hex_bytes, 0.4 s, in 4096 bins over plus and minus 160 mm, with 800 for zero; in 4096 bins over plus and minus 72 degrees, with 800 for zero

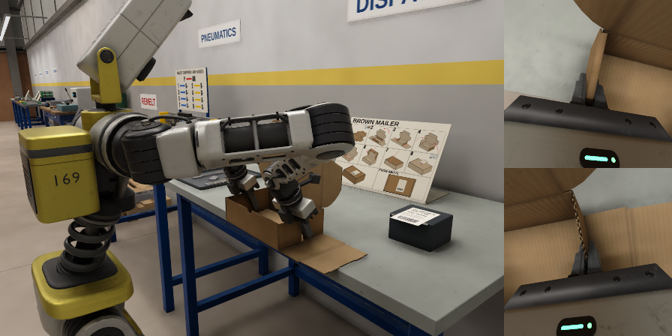R 140 405 946, 38 87 31, 62 1 -78, 3. L -3 394 1153, 37 88 28, 58 2 -82, 9. Base. Camera 431, 0 23 97, 100 2 0

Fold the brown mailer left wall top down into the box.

83C7F87B580D7FA80DFFF800800800800800800FFF800803801
